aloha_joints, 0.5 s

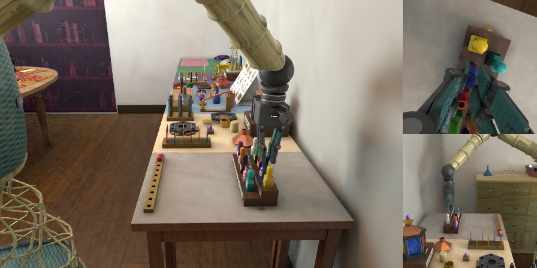R joints 125 24 26 86 -48 -57 -44, 837 -276 122, -5 -7 -100, -95 30 3, 15. Torso joints 460. Camera 430 -911 494, 29 87 -39, 95 -32 0
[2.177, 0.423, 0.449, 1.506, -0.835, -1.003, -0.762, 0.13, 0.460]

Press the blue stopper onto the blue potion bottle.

[2.152, 0.417, 0.443, 1.498, -0.838, -0.980, -0.762, 0.00, 0.460]
